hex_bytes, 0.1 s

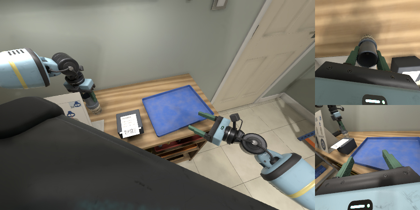R 176 466 279, -75 24 61, 63 0 78, 85. L -360 473 415, -1 100 0, 100 1 -6, 48. Base. Head 23 52. Camera 584, 0 78 62, 100 0 0

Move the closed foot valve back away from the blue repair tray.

8008008008008008003B4800800800800800800626800800800800800
